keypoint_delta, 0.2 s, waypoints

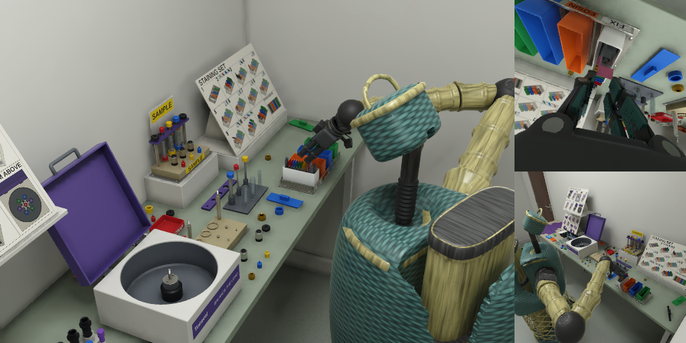R 147 985 1749, -53 77 35, -44 10 -89, 25. Base. Camera 1922, -1 52 86, 100 2 0

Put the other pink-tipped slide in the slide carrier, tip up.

R503504506496502490500499498 B500500500
